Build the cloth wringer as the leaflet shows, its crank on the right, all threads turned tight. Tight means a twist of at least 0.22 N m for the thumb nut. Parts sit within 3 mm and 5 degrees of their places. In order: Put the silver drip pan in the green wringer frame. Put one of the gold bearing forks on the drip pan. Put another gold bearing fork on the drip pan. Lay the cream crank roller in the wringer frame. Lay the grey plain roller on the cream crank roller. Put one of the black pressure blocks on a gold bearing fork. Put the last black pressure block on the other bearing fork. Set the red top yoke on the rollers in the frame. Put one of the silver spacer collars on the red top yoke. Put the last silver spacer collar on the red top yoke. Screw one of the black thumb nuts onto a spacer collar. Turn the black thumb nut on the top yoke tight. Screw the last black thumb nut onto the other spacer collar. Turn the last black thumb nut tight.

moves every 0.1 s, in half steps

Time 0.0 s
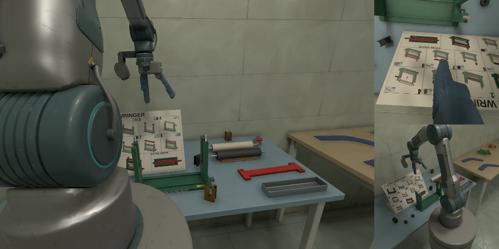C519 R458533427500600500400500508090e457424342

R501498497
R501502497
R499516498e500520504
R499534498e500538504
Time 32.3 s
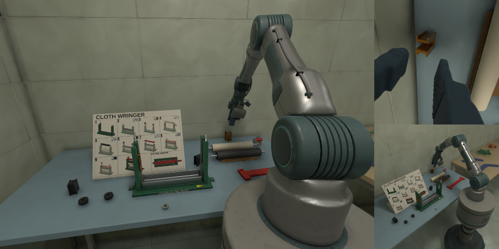C519 R564587506487597522494521402038e565474408

R512520552508472502500
R505508527505486502500
hold
R500496500503500501500
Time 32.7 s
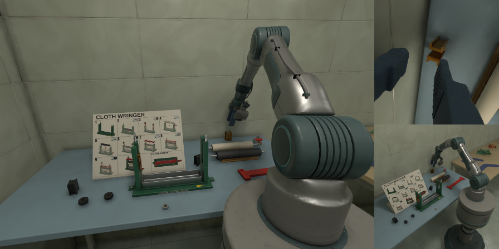C519 R565589511484596522503523403038e567481413

hold
hold
R495520498500498500500
R488540499
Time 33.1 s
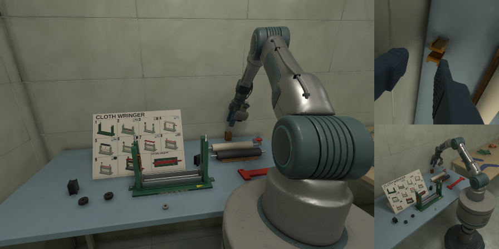C519 R564591511484596523503524403038e567482413

R487554498500498500500
R490548498500498500500
R495540496
R499530498
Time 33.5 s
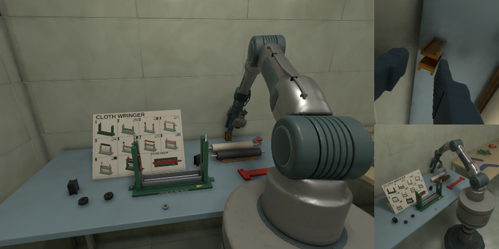C519 R563600511484596522504523403038e566487416

R501524497
R500520500
R499520503
R498518505
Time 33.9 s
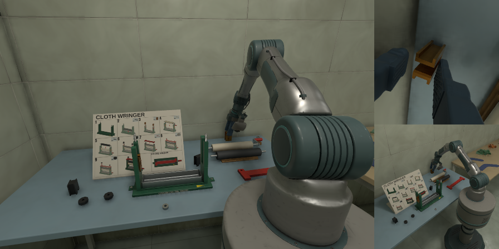C519 R563606512484596522504523403038e566491418

hold
hold
R501498497500500500462
hold
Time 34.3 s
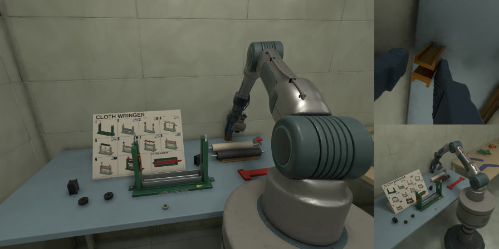C519 R563607512484596522504523403035e566492419

hold
hold
hold
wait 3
R499474498
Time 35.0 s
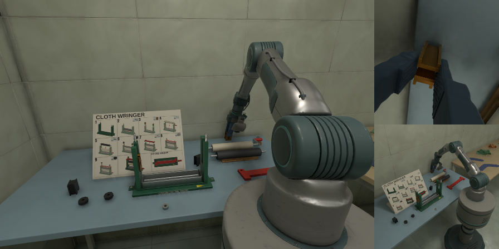C519 R563607512484596522504523403025e567492419

R497450495
R488430477500512500500
R476428451497524499500
R465430430496532500500
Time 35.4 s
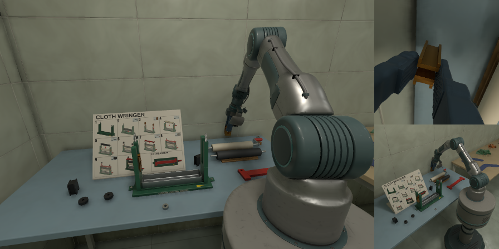C519 R560594506486596523494522403025e564482413

R458434418494534501500
R456440413494536501500
R455444411494536501500
R454446409494536501500
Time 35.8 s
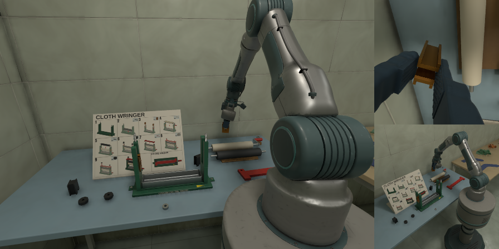C519 R551583488491597523469519407025e558465400

R454448409492536502500
R454448409492536502500
R453448407493536504500
R453448407495536503500
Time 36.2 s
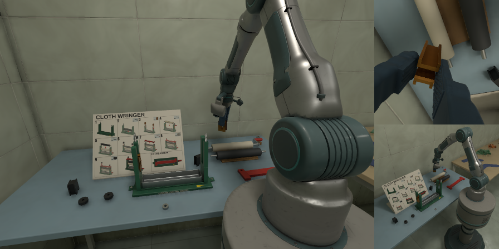C519 R541573470495598520446515417025e553452385

R453448407495538503500
R454448409495538503500
R453448407494536506500
R453448407494536506500
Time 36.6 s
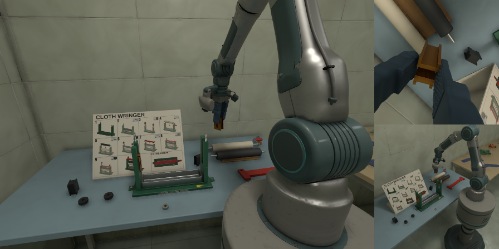C519 R532565454498598519428512432025e550443368

R453448407497536506500
R454448409497536506500
R453448407497536506500
R453450407496538505500
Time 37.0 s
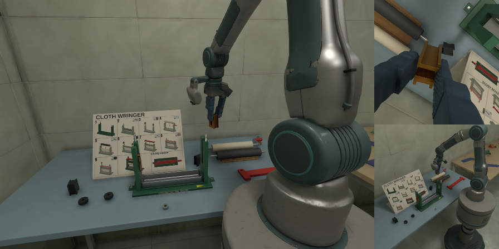C519 R522554433499598517411507456025e550438350

R453452407497538506500
R452454406497536506500
R453462407497534506500
R461490428498528505500
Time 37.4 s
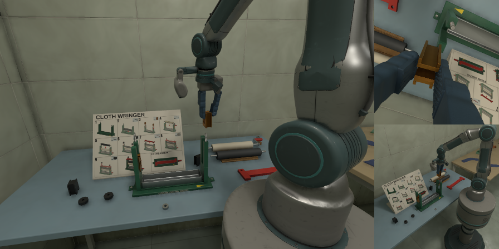C519 R512546414500599517402503480025e554435335

R474520451498520505500
R487538475
R497538490498504501500
R503524496
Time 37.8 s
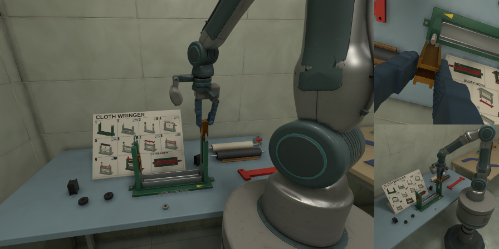C519 R509554410499599515401501486025e553435335

hold
hold
hold
hold
hold
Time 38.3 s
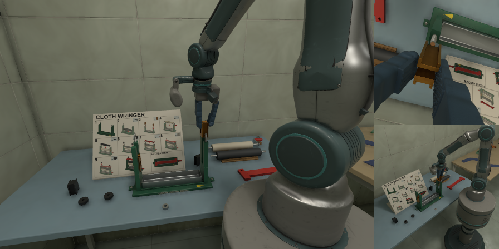C519 R509554410499599516401501486025e553435336

R504506498
R504516498
R503520496501500502500
R503518496
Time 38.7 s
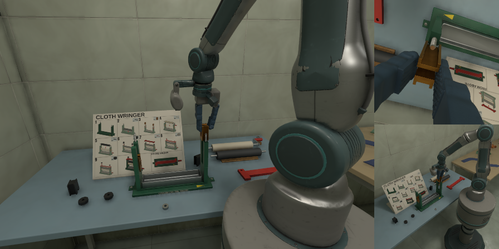C519 R510558410498599516401501486025e552435338

R503526496
R504536498
R502544499
R501546497
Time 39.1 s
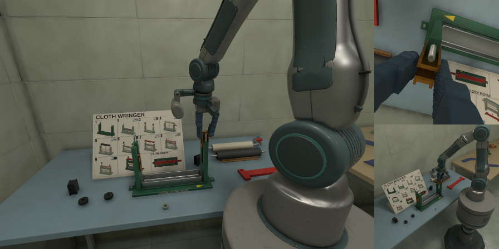C519 R510566410498599516401500486025e549436342

R501548497
R503548496
R502548499
R503546496
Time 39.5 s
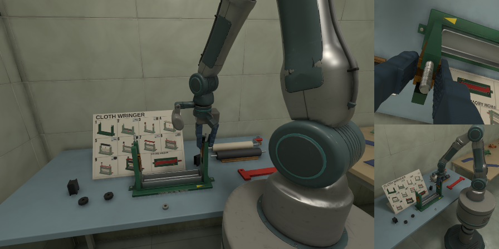C519 R510577410498599516401500486025e544438350

R503540496
R503532496
R502524499
R502518499
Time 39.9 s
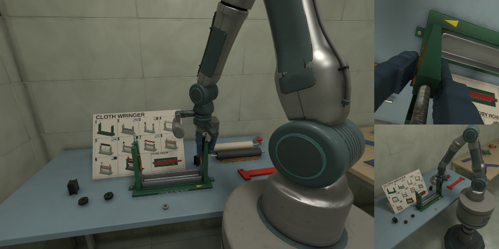C519 R510584410498599516401500486025e539441356

R501508497
hold
hold
R503502496500500500513
hold
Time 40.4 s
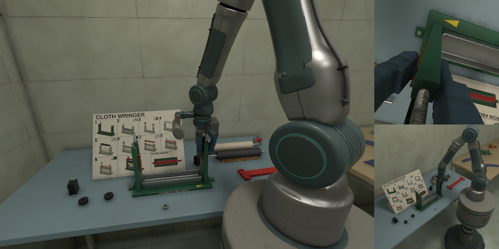C519 R510585410498599516401501486025e539441357

hold
hold
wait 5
R504498498
hold
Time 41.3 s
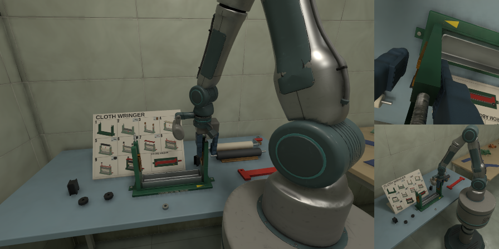C519 R510585410498599516401501486038e539441358

hold
hold
R499470498
R498440496
R498410496
